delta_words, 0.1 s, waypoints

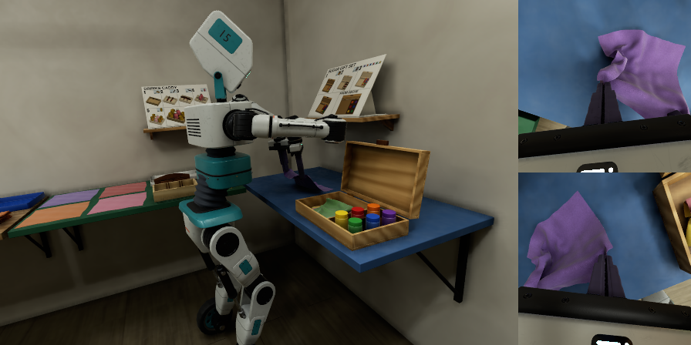R 184 331 1253, 15 99 6, -24 9 -97, 2. L 120 331 1407, 14 99 6, 81 -8 -58, 2. Base. Camera 1234, -2 23 97, 100 8 0

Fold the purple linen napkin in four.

R left 50 down 31 near 29 tipnear 3 tipleft 6 close 2 L left 50 down 30 near 27 tipnear 2 tipleft 6 close 2 B500500500
